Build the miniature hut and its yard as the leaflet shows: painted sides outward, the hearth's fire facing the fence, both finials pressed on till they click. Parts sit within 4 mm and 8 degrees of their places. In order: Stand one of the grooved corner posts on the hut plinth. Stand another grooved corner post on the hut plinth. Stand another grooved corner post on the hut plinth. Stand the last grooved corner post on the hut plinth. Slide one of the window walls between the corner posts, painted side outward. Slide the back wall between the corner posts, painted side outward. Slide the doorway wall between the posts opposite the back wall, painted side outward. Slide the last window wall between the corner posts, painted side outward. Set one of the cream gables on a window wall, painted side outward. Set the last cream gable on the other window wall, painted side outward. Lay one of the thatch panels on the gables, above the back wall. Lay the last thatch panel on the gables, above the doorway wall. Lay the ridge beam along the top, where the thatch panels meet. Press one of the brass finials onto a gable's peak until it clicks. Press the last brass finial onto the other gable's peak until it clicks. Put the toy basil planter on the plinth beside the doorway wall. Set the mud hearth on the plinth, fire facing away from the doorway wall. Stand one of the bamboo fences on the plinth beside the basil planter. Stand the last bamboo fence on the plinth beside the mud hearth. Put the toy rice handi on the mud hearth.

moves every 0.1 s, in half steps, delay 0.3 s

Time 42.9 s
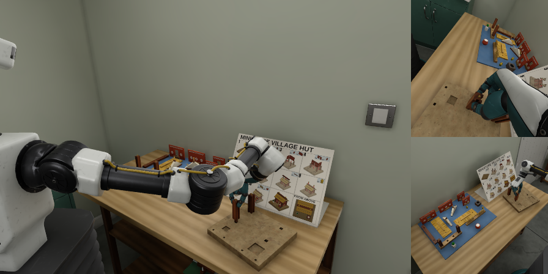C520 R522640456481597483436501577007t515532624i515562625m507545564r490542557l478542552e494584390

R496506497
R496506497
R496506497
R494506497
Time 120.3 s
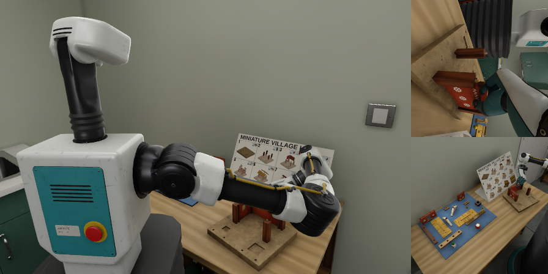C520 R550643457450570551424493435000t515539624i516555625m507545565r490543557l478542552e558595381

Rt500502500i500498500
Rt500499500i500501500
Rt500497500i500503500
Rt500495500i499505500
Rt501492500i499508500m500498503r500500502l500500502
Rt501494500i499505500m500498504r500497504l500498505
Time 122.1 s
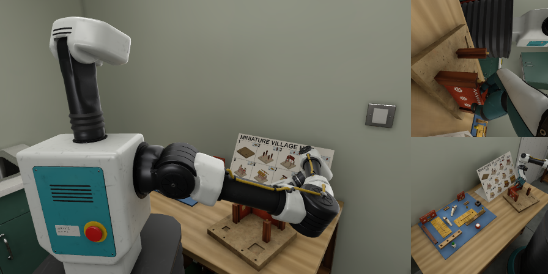C520 R550644457450571551424493435008t515530624i515563626m506543572r490540565l479540559e557596381

R499444504492508497500
R500444510481520491500
R499450520468536484500
R498460526459552481500
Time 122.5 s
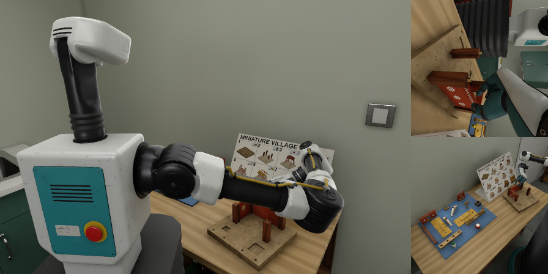C520 R550638457452572550423493436009t515530624i515563626m507543574r490540566l478539559e559592380

R497468530458560483500
R496472532458564483500
R494476533462566485500
R490478535466566488500
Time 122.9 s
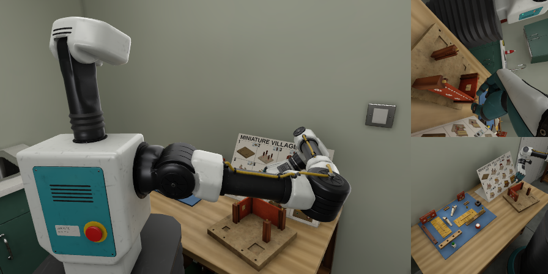C520 R552630461473586542408490461009t515530624i515563626m507544574r490540566l478539559e561583379

R488480532471562491500
R489484527479552494500
R491488519486538498500
R494494511492522499500
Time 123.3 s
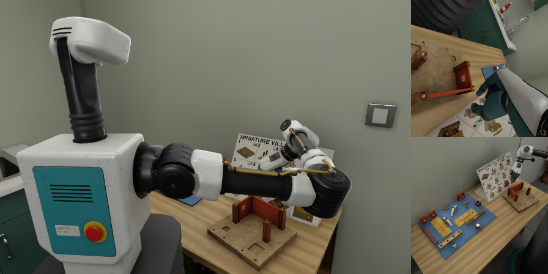C520 R552626467497597525400495506009t515530624i515563626m507544574r490540566l478539559e562581379

R495496505
hold
hold
R498496498500500500500 B500501500
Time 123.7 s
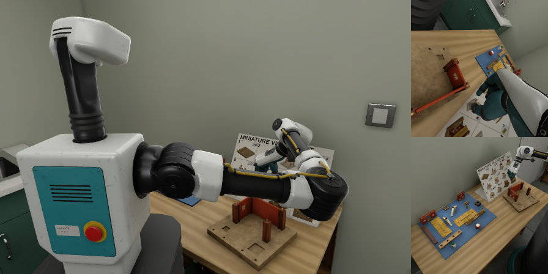C520 R551625470503599515404498529009t515530624i515563626m507544574r490540566l478539559e561584380

B503506502
B509517506
B516530510
R488496508 B521540514
B525548517
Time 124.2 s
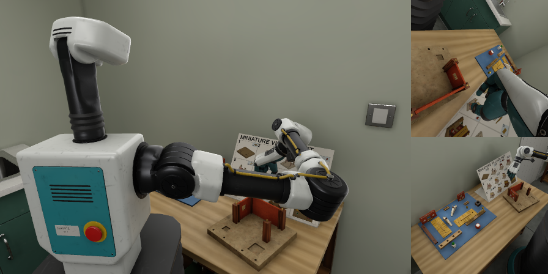C520 R550625470503599516404498529009t515530624i515563626m507544574r490540566l478539559e560584381

B528554519
B529556520
B528555520
B526551518
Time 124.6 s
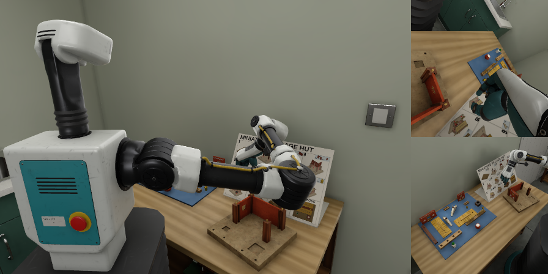C520 R530625485503599516403498525009t515530624i515563626m507544574r490540566l478539559e545585396

B522543515
B517533512
B511522508
B505510503
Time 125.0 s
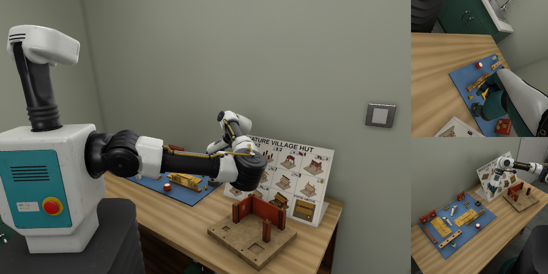C520 R502625505502599515402499520009t515530624i515563626m507544574r490540566l478539559e521585417

B506506502
B513511506
B522522510
B531531514
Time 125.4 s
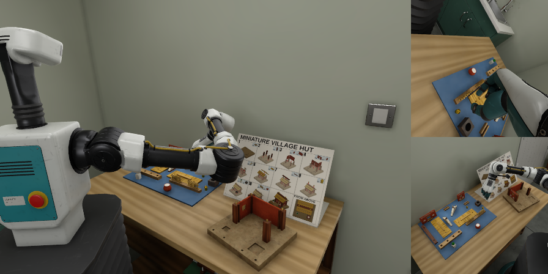C520 R489625513502599515402499517009t515530624i515563626m507544574r490540566l478539559e511584425

B538538518
B542543520
B543544520
B543543519
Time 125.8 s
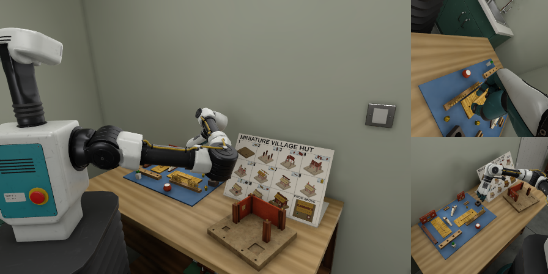C520 R479625523500599516401498515009t515530624i515563626m507544574r490540566l478539559e501585437

B540539518
B533533516
B525526513
B517517508
